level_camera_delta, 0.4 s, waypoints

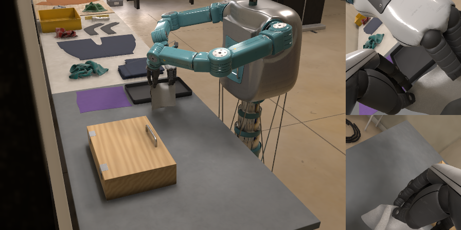R -12 723 1633, 0 100 -1, 35 -1 -94, 0, tips 15 41 123, 21 56 125, 4 55 124. L -91 724 1602, 0 100 1, 35 1 -94, 0, tips 16 -40 123, 22 -56 125, 4 -55 124. Base. Camera 1736, 0 48 87, 100 0 0

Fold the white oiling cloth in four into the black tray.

R500500500500500501500t502514495i499490496m500495498 L500500500500500500499t501486495i499510496m500503498 B500499500
